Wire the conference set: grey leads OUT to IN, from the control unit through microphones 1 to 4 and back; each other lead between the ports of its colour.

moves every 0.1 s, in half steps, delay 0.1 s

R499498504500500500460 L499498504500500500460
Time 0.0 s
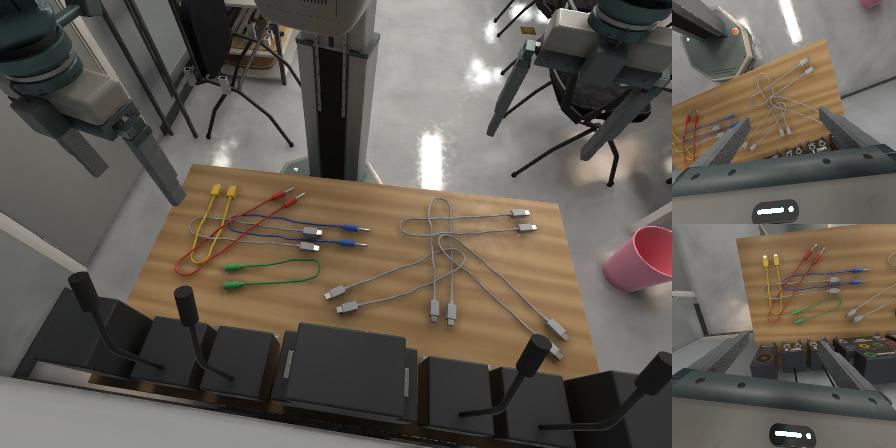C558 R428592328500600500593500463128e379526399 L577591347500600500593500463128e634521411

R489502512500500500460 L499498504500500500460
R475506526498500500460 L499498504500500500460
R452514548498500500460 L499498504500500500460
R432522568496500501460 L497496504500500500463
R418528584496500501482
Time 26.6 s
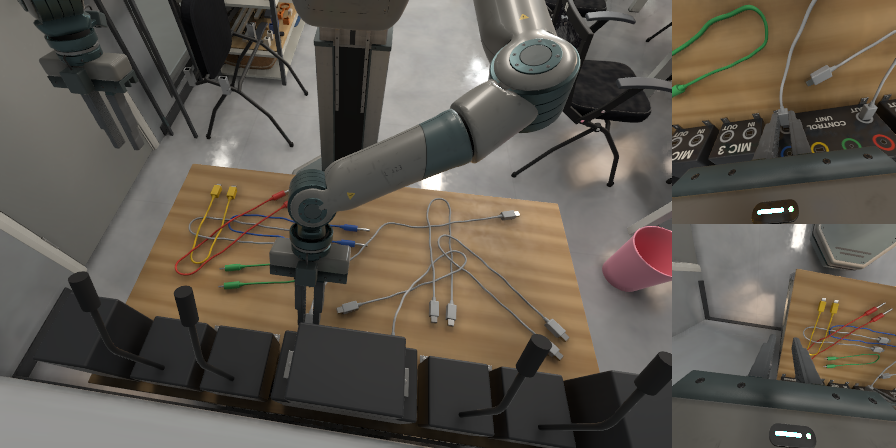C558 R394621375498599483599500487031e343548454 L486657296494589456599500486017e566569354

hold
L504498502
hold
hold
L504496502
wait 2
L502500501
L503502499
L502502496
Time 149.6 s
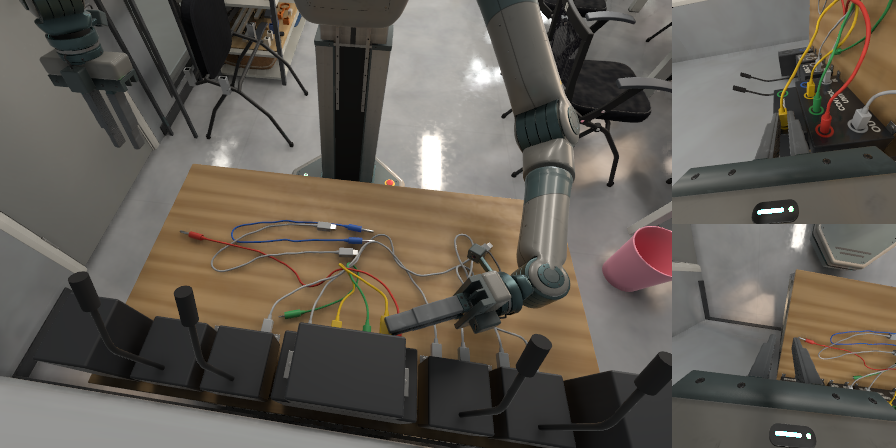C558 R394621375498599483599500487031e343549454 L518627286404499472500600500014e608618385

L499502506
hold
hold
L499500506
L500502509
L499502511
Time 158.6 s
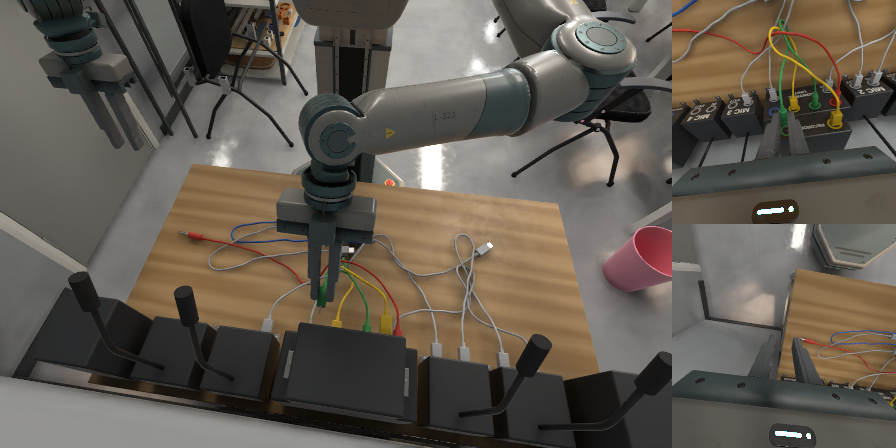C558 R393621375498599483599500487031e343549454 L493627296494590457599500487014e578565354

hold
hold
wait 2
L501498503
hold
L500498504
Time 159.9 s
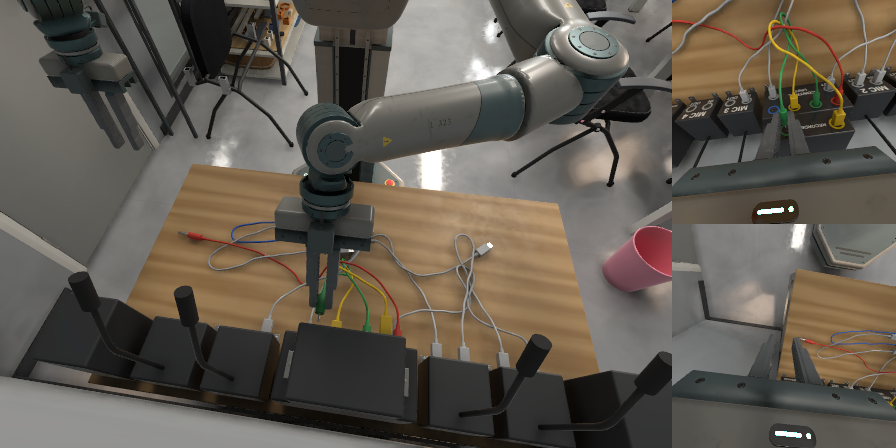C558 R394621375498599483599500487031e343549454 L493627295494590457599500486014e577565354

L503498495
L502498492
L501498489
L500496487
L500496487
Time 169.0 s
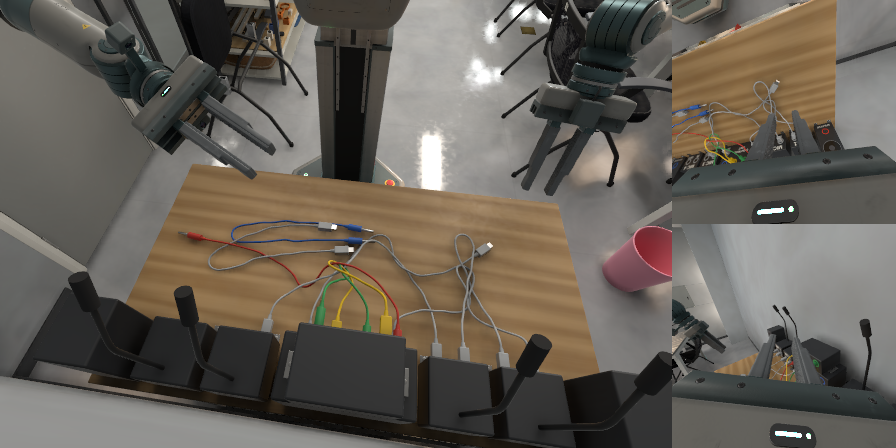C558 R473582320572514433437552442031e357562420 L593621347487590459595500469030e669557427

R476588429590560450500e536534453
R485598448588556453500e538532452
R497602470589552458500e542526449
R510600489585548461500e541524451
R523594507583544464500e548516445
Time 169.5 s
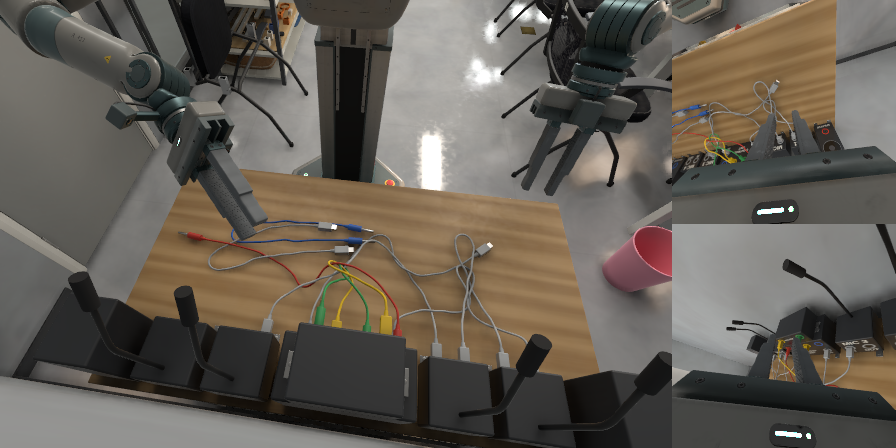C558 R471604311553541426452587514031e365569410 L593621347487590459595500469030e669557427

R534588523581540470500e550516446
R545578537579536473500e552512445
R553568552576532476500e553512448
R557556562571530481500e553506450
R558548569569526484500e551504453
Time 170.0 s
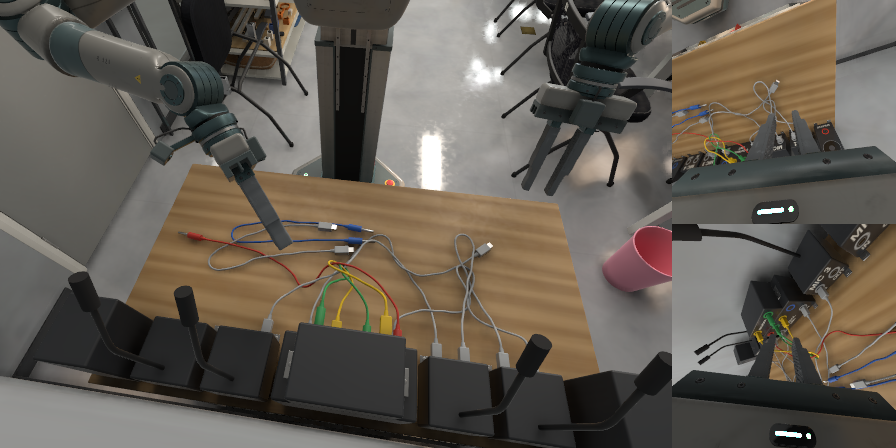C558 R481619319546567443477572566031e375572400 L593621347487590459595500469030e669557427

R557538576565522489500e549504457
R555530581562518491500e550504460
R551522584556516493500e548504463
R546516581553514496500e544504468
R540510579547512498500e542506471
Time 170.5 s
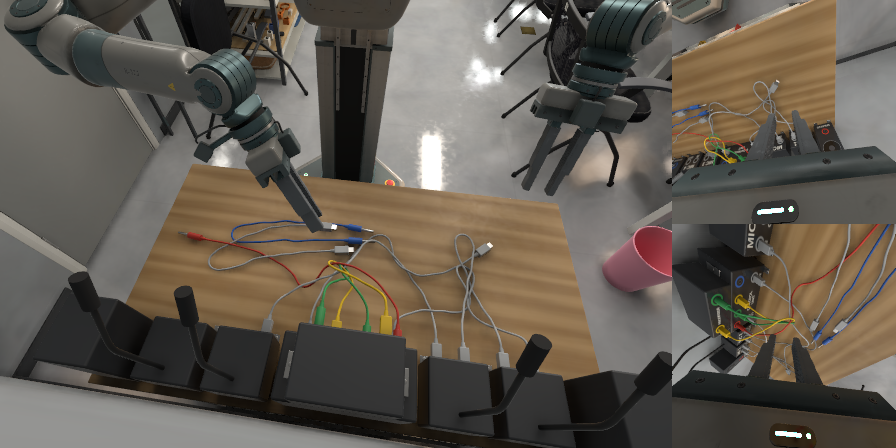C558 R492626335545584471492536593031e385573391 L593621347487590459595500469030e669557427

R536504574544508501500
R531502570539506503500
R526498561534506503500
R521496554528504502500
R514496544522504501500
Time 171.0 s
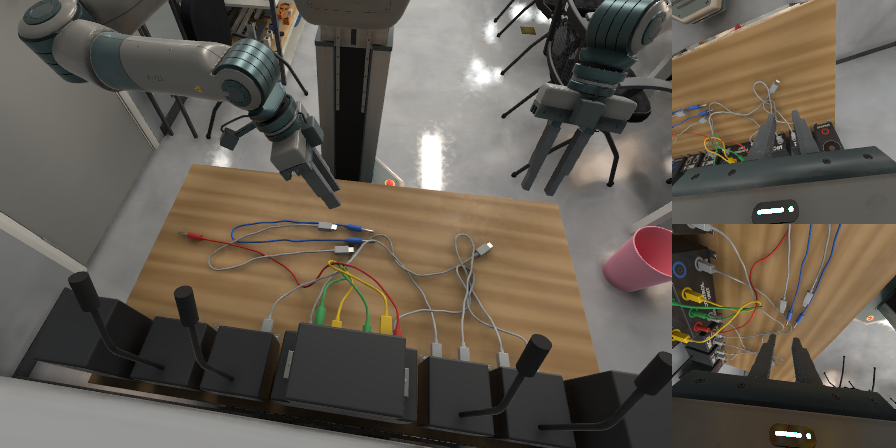C558 R499626349543590493498509600031e392572387 L593621347487590459595500469030e669557427

R510496536517502501500
R506496525513502502500
R504496515
hold
hold
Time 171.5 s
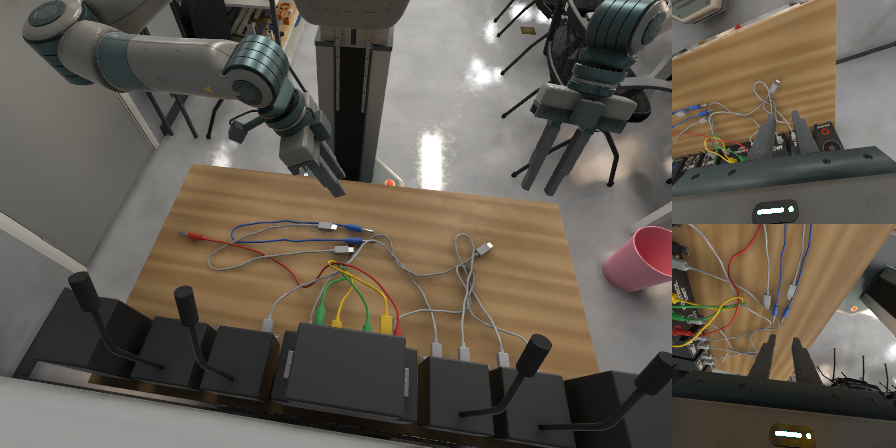C558 R501626354542591500499500600031e394572385 L593621347487590459595500469030e669557427

hold
R496514494500500500497
R495532482
R493558468
R492576456
R489588448499498497500
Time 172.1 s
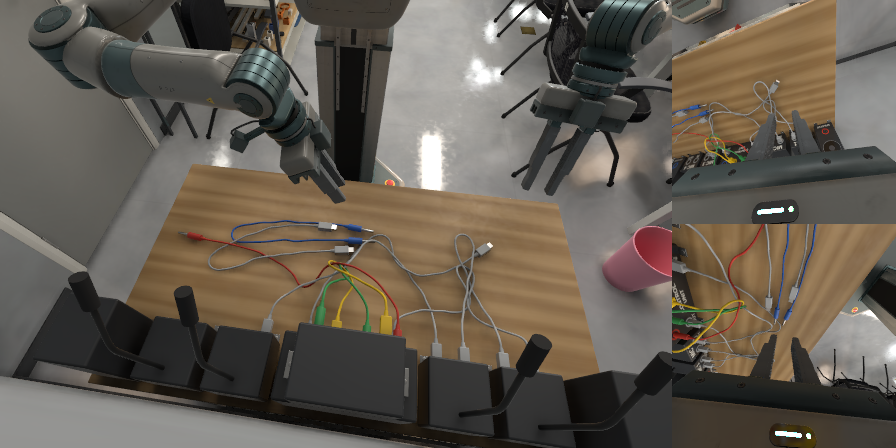C558 R501632350542591501499500600028e396577385 L593621347487590459595500469030e669557427

R490592447
R489580453498500499500
R493564463
R495538478
hold
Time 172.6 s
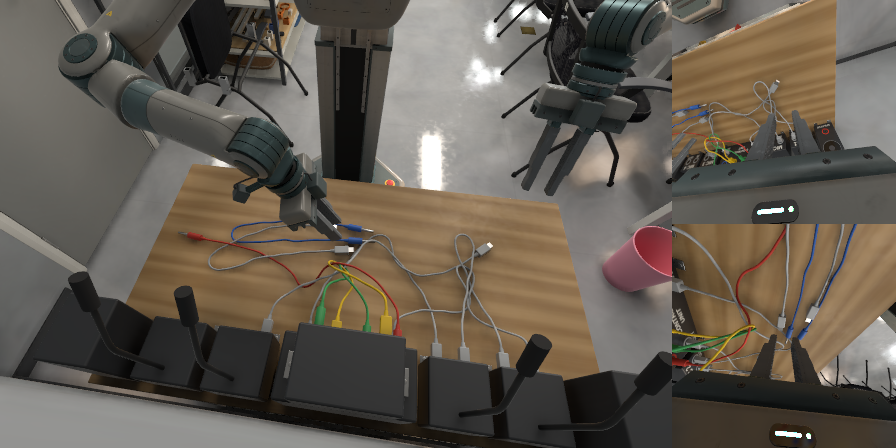C558 R499650339543590501498500600028e399586386 L593621347487590459595500469030e669557427

hold
hold
hold
hold
R501514503500500500503
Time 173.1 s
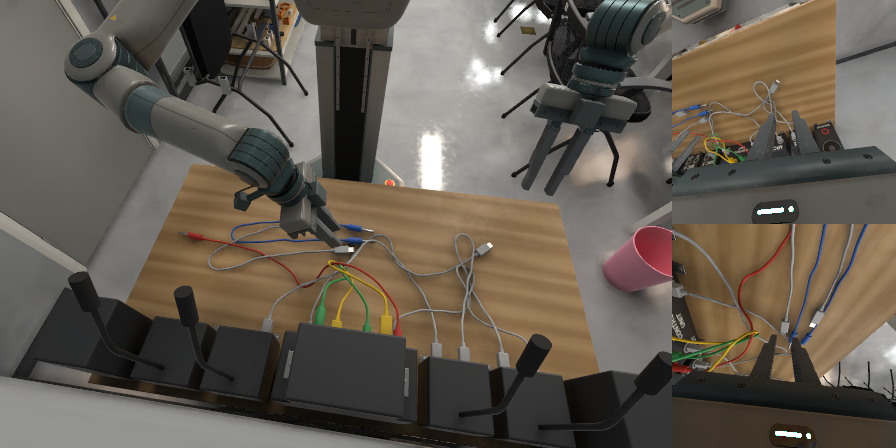C558 R499651339542591501499500600028e399586386 L593621347487590459595500469030e669557427

R504532502
R508558502
R513568502
R514566502
R512550503
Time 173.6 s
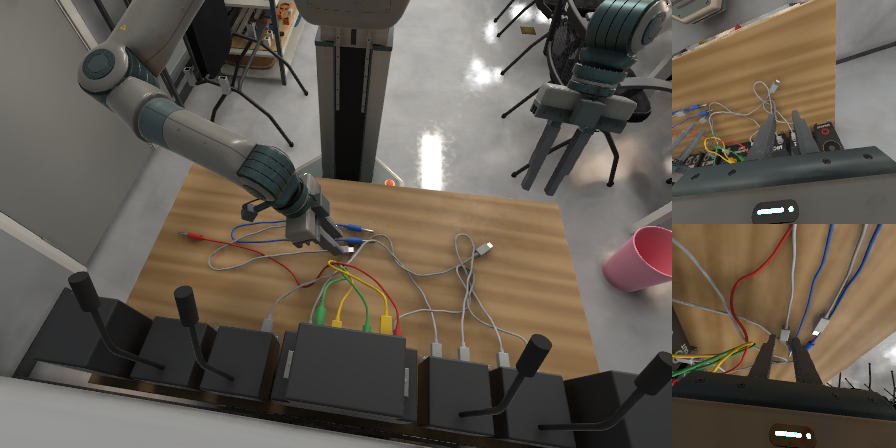C558 R501662339542591501498499600031e403593387 L593621347487590459595500469030e669557427

R506528501
hold
hold
R498498504498498499470
hold
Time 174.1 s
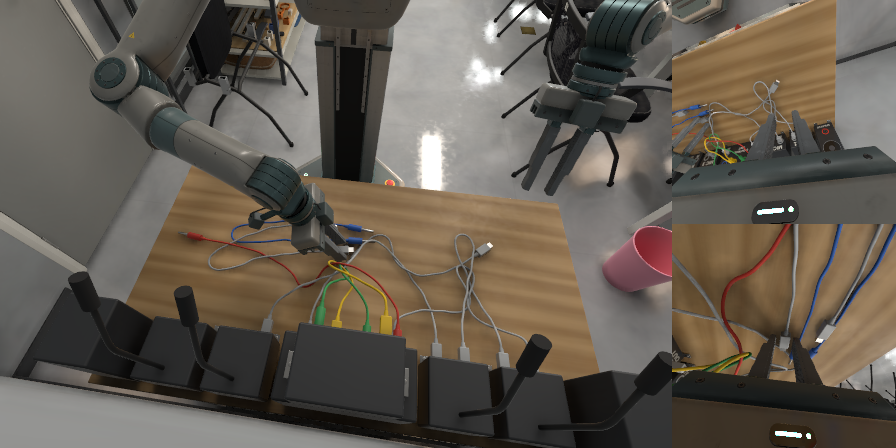C558 R502666339542591501498500600017e404595387 L593621347487590459595500469030e669557427

hold
R499498502500500500500
hold
hold
R486484502
R469466501500502500500
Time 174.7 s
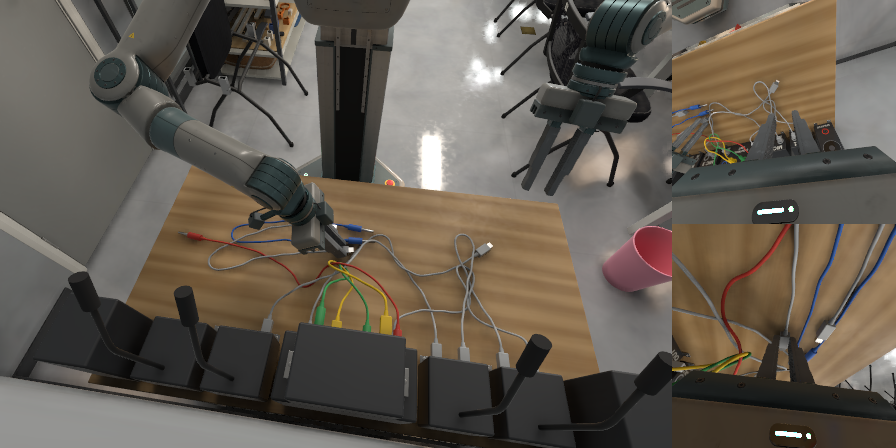C558 R502666339542591501498500600017e404595387 L593621347487590459595500469030e669557427

R445440499500508500500
R431426496500516500500e440454514
R425420485500534500500
R426428474500552500500
R432442461500564500500
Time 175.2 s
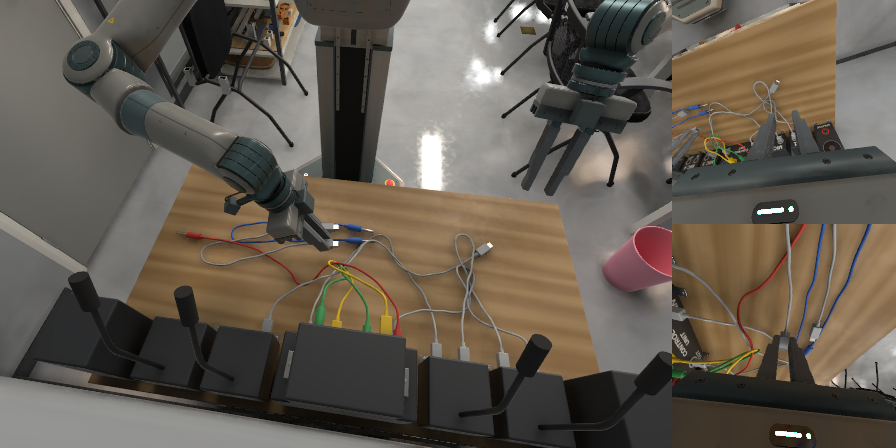C558 R488652336542591493515501599017e391586391 L593621347487590459595500469030e669557427

R437458455500568500500
R442472450500570500500
R443482451500570500500
R445488452500572500500
R444494454500570500500
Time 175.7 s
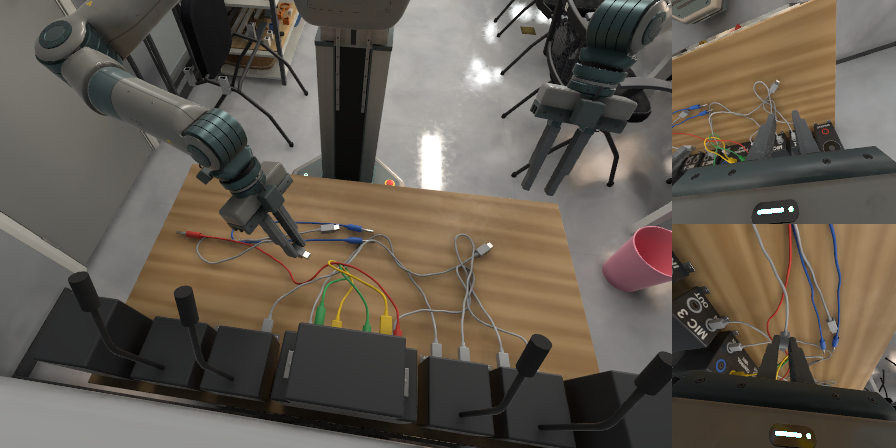C558 R477646327534591475558500581017e385583394 L593621347487590459595500469030e669557427

R444498454498570499500
R444498454498570499500e506502496
R443498451497572501500
R444498449499572502500
R443502448499570502500
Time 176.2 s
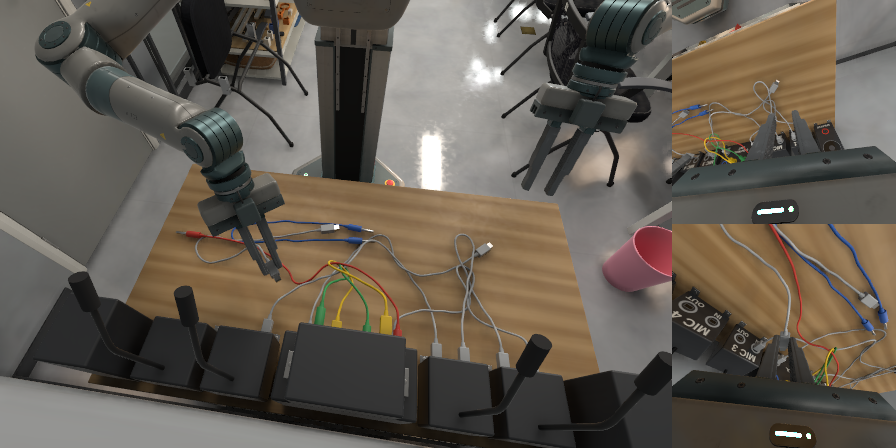C558 R464645315515590460593500536017e386584394 L593621347487590459595500469030e669557427

R442510444500570500500
R448530442498568499500
R461552442497562501500
R476562453499544502500
R488554464499524502500e541520484
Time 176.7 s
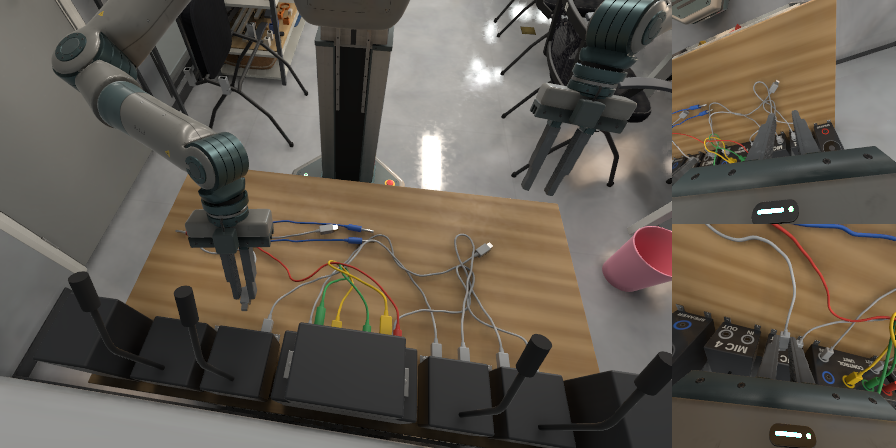C558 R455653303495591458599501489017e395589389 L593621347487590459595500469030e669557427

R493534481e524514491
Re512504494
hold
hold
hold
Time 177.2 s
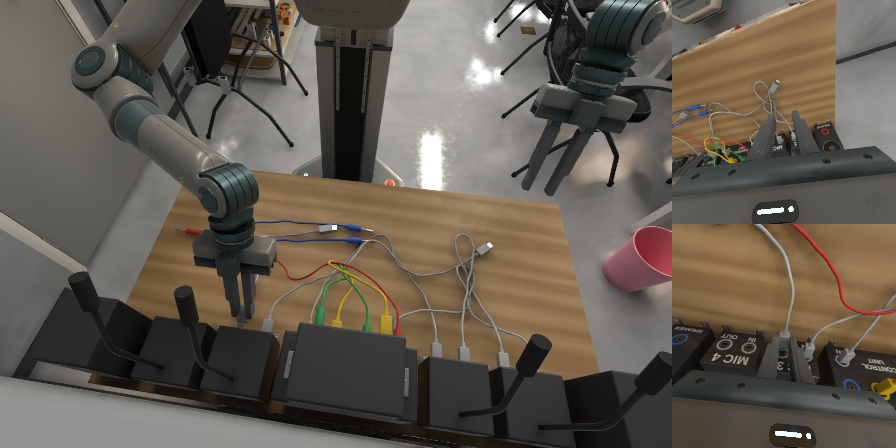C558 R454657300493590458599501486017e398591389 L593621347487590459595500469030e669557427

hold
R500498500498500499500
R501498498
R501498494498498499500
R498498490
R497498488
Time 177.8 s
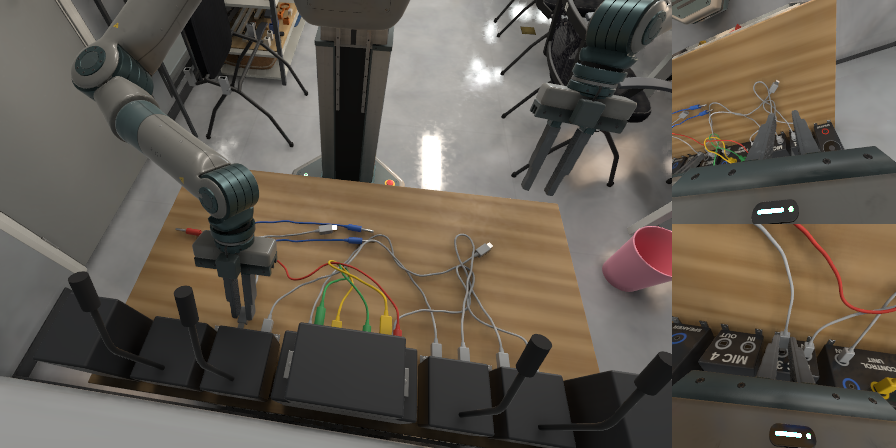C558 R454657299494590457599501486017e398591388 L593621347487590459595500469030e669557427

R497498488
R497498488
R495496482
R494498480
R492498474
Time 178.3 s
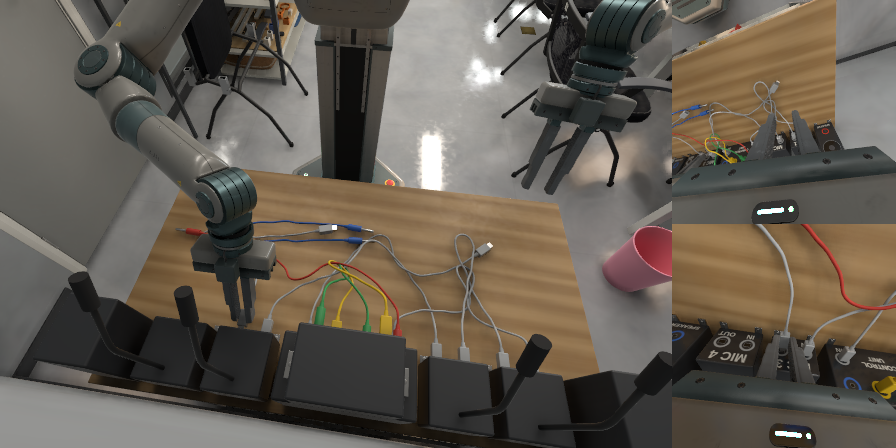C558 R454657298494591460599501487017e400590387 L593621348487590459595500469030e669557427

R492498470494502499500
R498502499500500500500
hold
hold
hold
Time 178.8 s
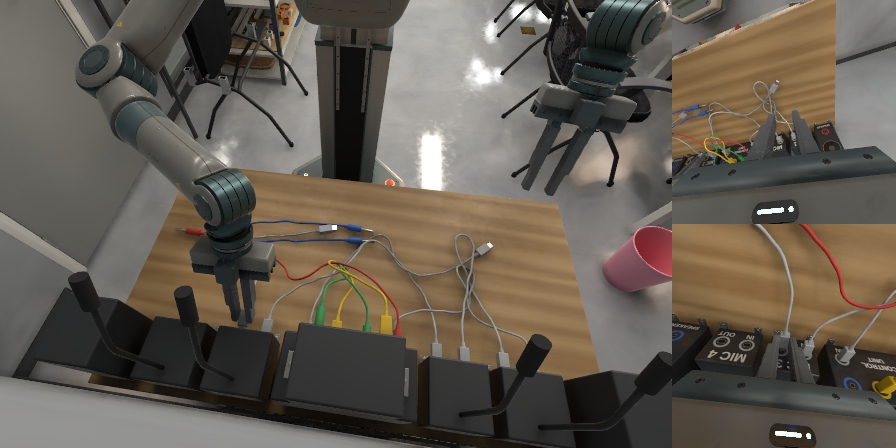C558 R454658298494592461599501487017e400590387 L593621347487590459595500469030e669557426

hold
hold
R498498499
R498498504
hold
hold
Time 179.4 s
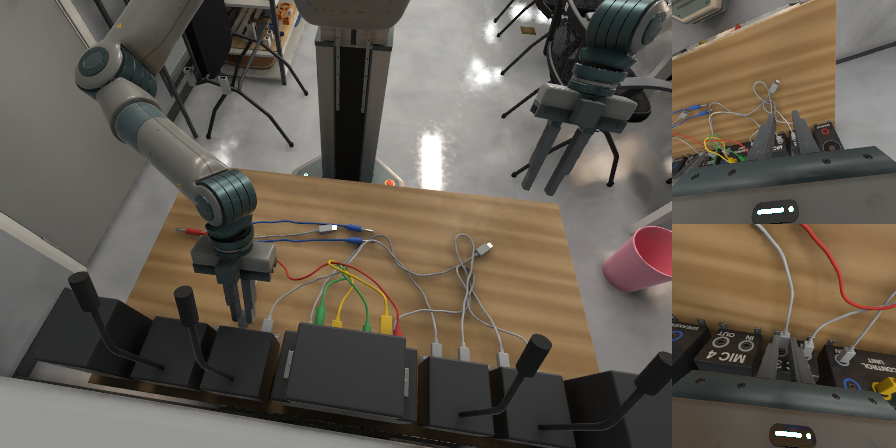C558 R454658298494592460599501487017e400591387 L593621347487590459595500469030e669557427

hold
hold
hold
R496498503
R496498505
hold
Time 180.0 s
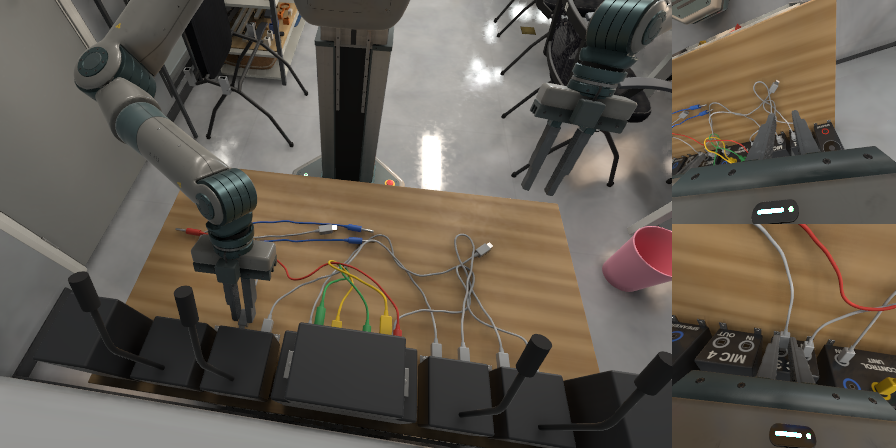C558 R454658298494591460599501487017e400591388 L593621347487590459595500469030e669557427

R496498503
hold
hold
hold
R498496504498500499500
R498494508494502499500
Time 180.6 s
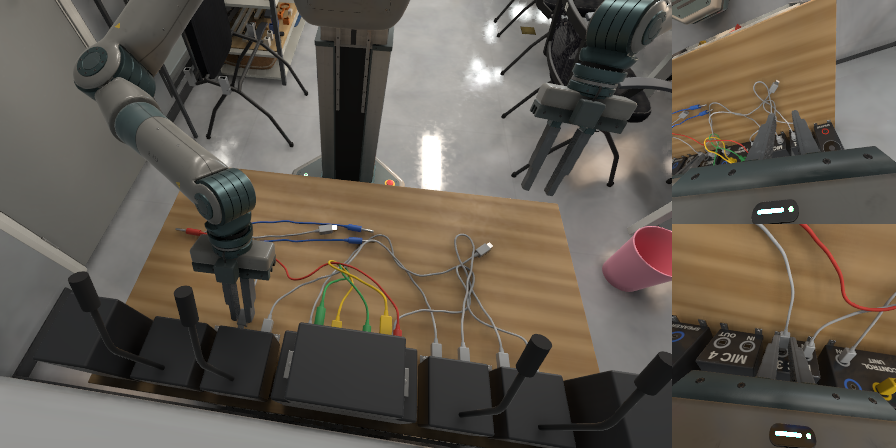C558 R454658299494591460599501487017e399591388 L593621347487590459595500469030e669557427

R499494506
R499496502496502500500
R498496495
R498498490
R497498488
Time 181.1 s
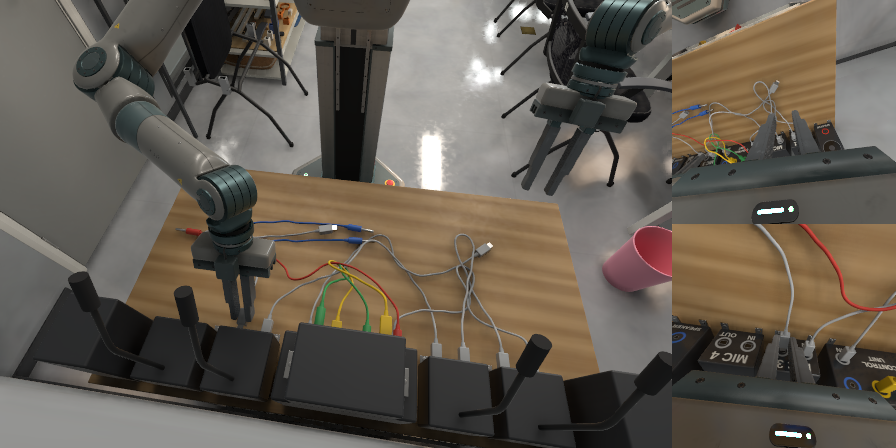C558 R454657298494590458599500486017e399591388 L593621347487590459595500469030e669557427

R497498488
R497496488
R496498485
R495498482
R495498482
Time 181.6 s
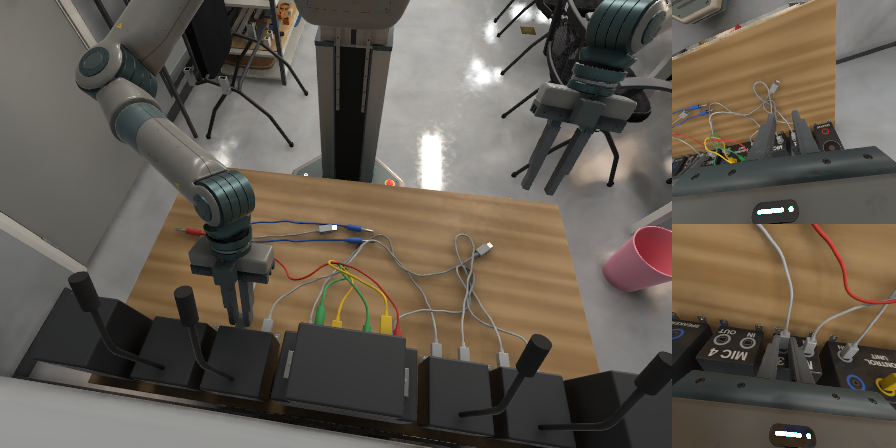C558 R453657296494591459599501486017e400591387 L593621347487590459595500469030e669557427

R495498478
R494498475
R493498472
R498500499500500500500
R498498499496500500500
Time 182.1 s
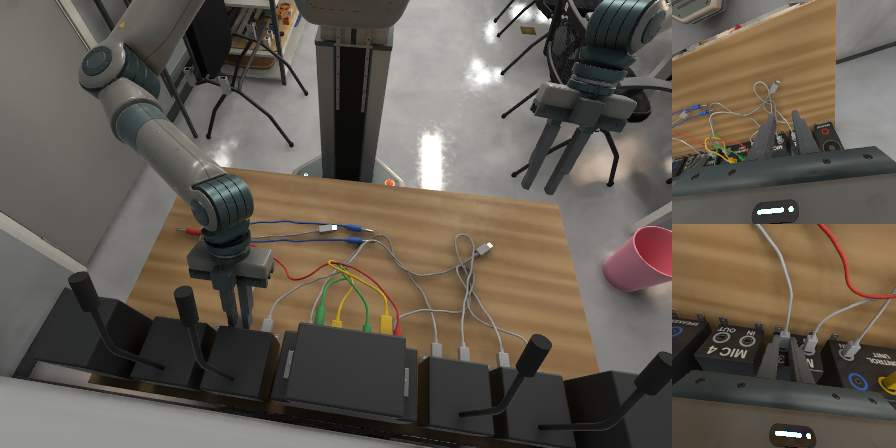C558 R453657295494591460599501486017e402591386 L593621348487590459595500469030e669557427

hold
hold
hold
hold
hold
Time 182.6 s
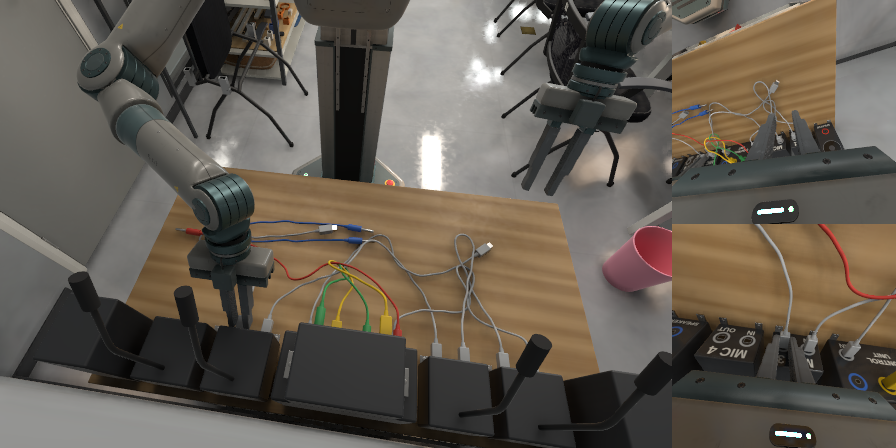C558 R453657295493591459599501486017e401591387 L593621347487590459595500469030e669557427

R497498501496500500500
R498498504
hold
hold
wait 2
R499496506
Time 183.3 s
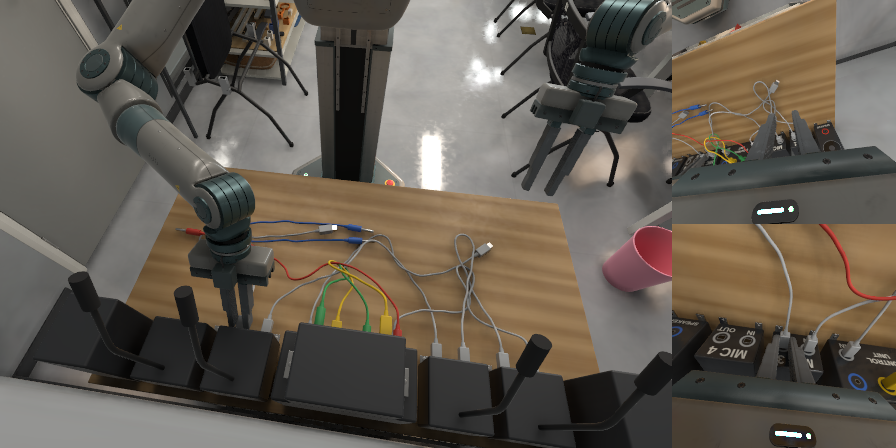C558 R453657295493590457599500486017e400591387 L593621347487590459595500469030e669557427

hold
hold
hold
R498496504
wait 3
R499498502
hold
hold
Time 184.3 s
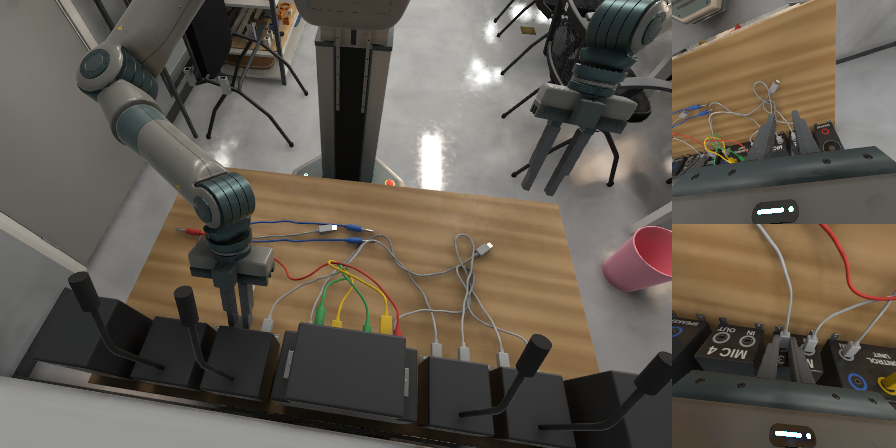C558 R453657295493590457599500486017e400591387 L593621347487590459595500469030e669557427

hold
R498498504500500500510 L495498502500500500497
L476500504500504500500
R497496505500500500505 L450504503500506500500
R500482518 L414510504500512500500
R501466536 L387514504500518500500
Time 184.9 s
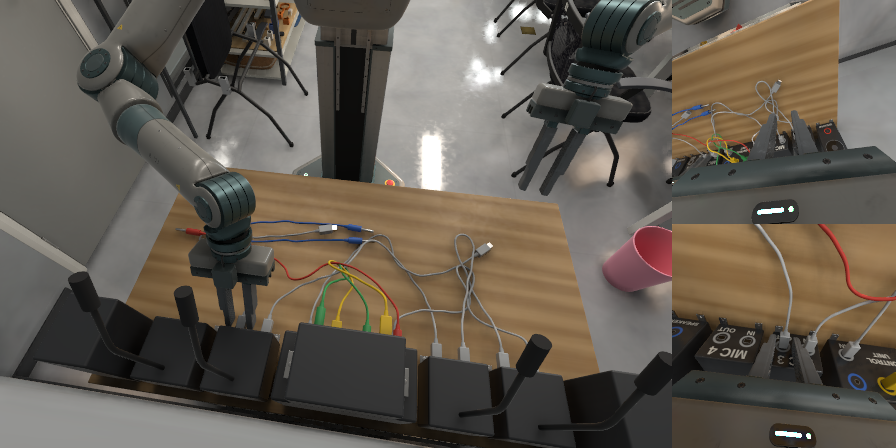C558 R453657296493590457599501486030e400591388 L588622347486590459595500467027e667558421

R502442556 L367516506500524500500
R495428575 L362516506500528500500e434518382
R479426587501498498500e435472529 L360514507500530500500e426520385
R457436595501496498500e422470543 L360514507500532500500e421520387
R434448597503494499500 L360514507500534500500e412526392
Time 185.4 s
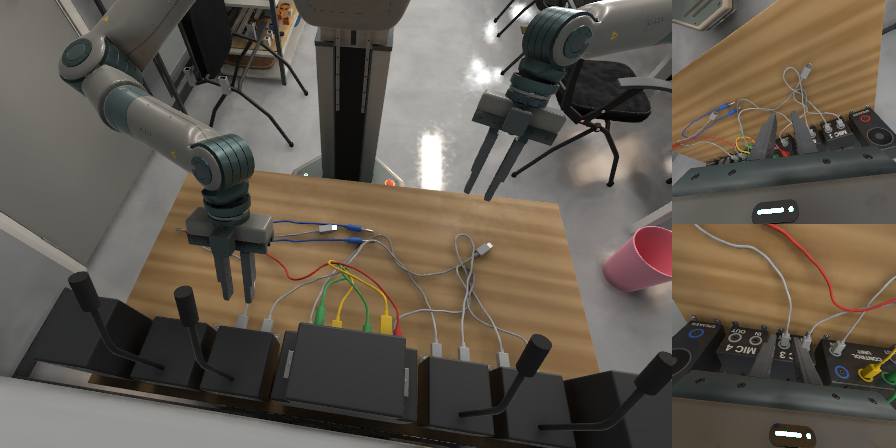C558 R451644311494590457599500486030e388587393 L557626348478590464586500448027e653562397

R423458597502494501500 L358518506500536500500e407526396
R415466595502492501500 L361518505500538500500e404522404
R415468595500492500500 L361518505499540502500e402518412
R413468594503492499500 L361516505499542502500
R415470595503490499500 L362516506499542502500
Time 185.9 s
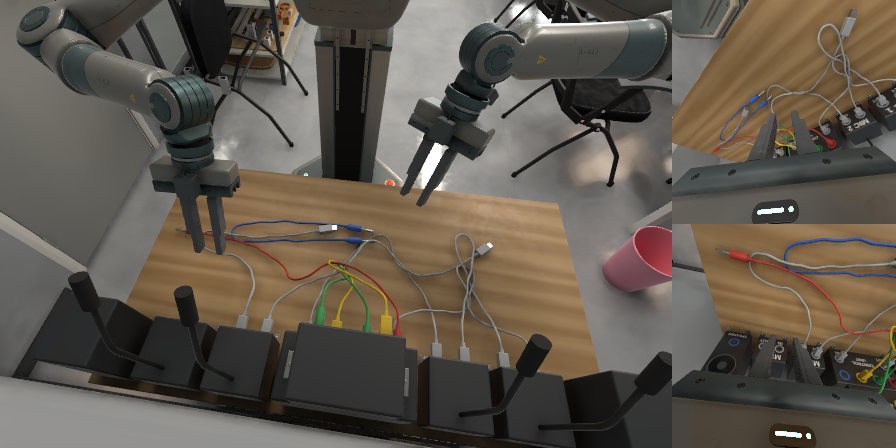C558 R434636331496590456600500492030e368581410 L527630348469591471568500426027e633567377

R414468592503490499500 L362516506500542500500
R416468593502490501500 L362516506500542500500
R416468593502492501500 L362516506500542500500
R416468593500492500500 L363516504499540502500e381510448
R416468593501492498500 L365516505499540502500
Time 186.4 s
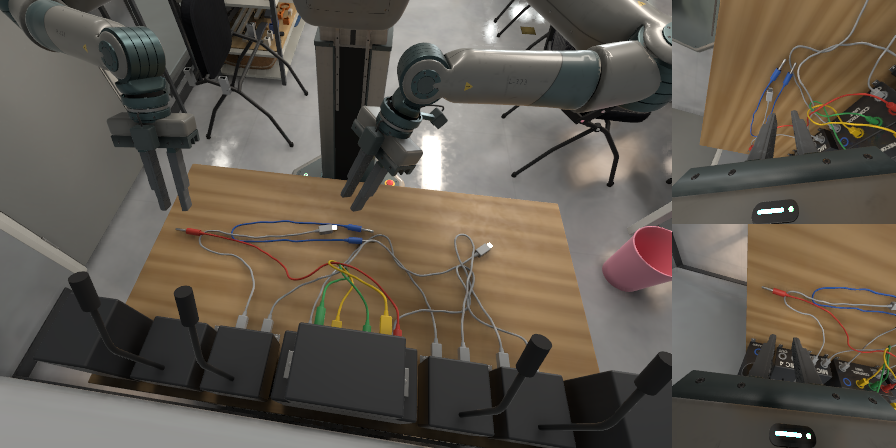C558 R417630348499590457600500498030e351574434 L500634349462591482544500410027e608571363

R418468594503492499500 L365516505497540501500
R419468592502492501500 L367516506497540501500
R421468589502494501500 L367516506499538502500
R429472579 L368516504499536502500
R443476564 L367514506499534502500
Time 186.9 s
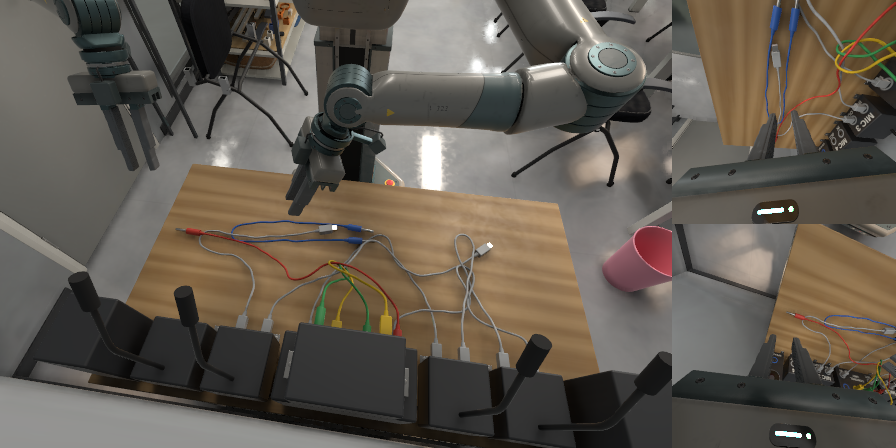C558 R399623368502590457600500504030e342563463 L471638350459591494516500401027e581573356

R467484542 L368516504500532500500e361508494
L368516504500530500500e364508502
L368516504499528502500e362512510
R502498501 L368516504499526502500e360516520
L369520505497522501500e360518529
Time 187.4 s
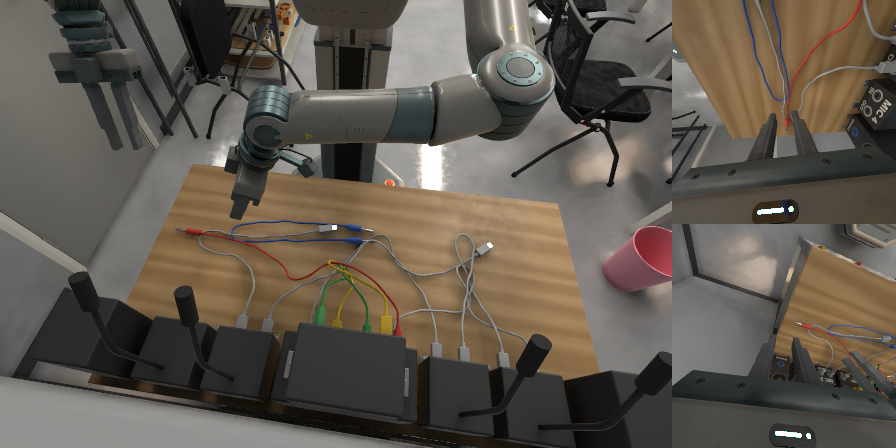C558 R393621374502591458600500504030e341560471 L441642350458591504492501400027e551575356

L376526505497516501500e363520537
L402538507497510501500e387526537
L431544505e418528534
L465536503
hold
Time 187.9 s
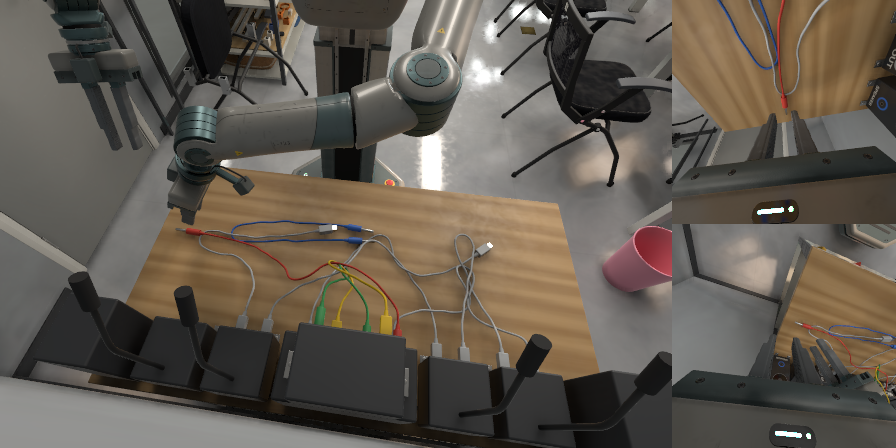C558 R393621374502591458600500504030e341560471 L418650351459591508482500402027e529580363

hold
hold
hold
hold
hold
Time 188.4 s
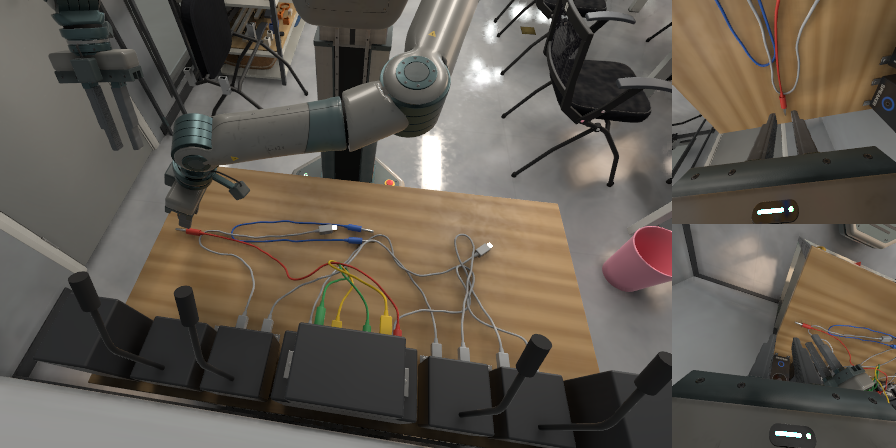C558 R393621374502591458600500504030e341560471 L418651351459591507482500402027e529580363

R504498500
R507498499 L504498500
hold
hold
hold
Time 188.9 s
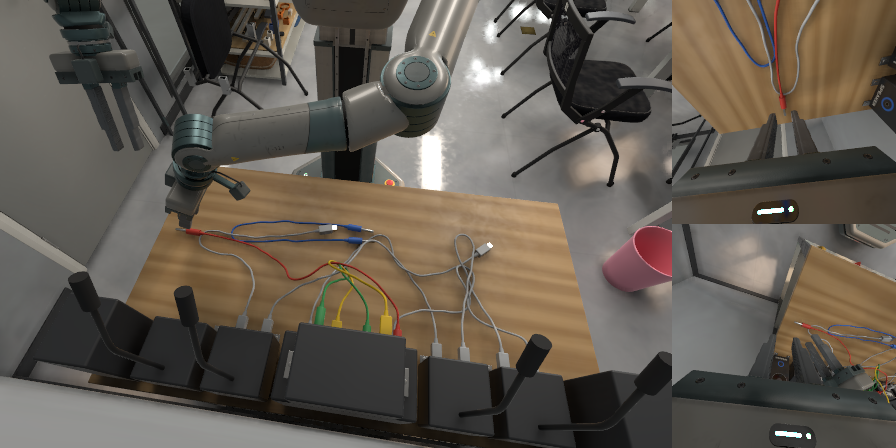C558 R394621374502591458600500504030e341560470 L418651351459591507482500402027e529580363

L501500503
L500514504
L496532505
L491554505502502501500
L487566505
L487562505
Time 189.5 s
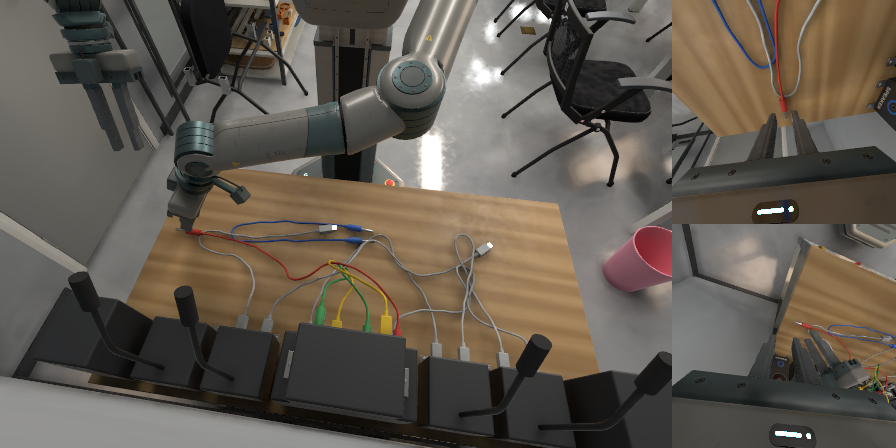C558 R394621374502591458600500504030e341560470 L417657351459591508482500402027e526586366

L489548504
L494526504
hold
hold
L504498502499500502473
